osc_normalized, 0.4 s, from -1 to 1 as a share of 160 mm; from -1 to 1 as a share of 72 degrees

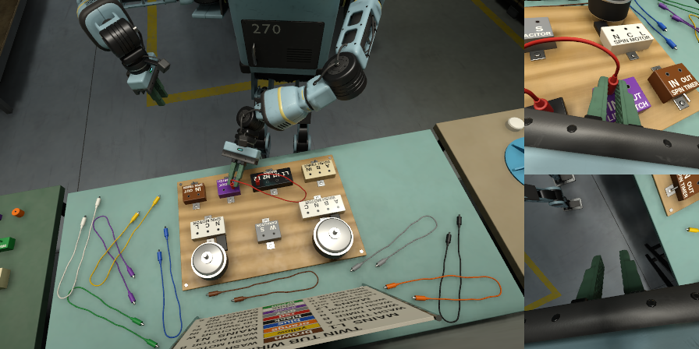R 379 -339 238, 0 15 -99, 100 1 0, 23. L 552 -115 56, 85 -20 -49, -24 -97 -2, 12. Base. Camera 975 68 916, -47 -10 -88, -12 99 -5

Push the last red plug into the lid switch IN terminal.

[0.000, 0.000, 0.000, 0.000, 0.000, 0.000, 0.59, -0.002, 0.000, -0.066, 0.000, 0.000, 0.000, 1.00, 0.000, 0.000, 0.000]
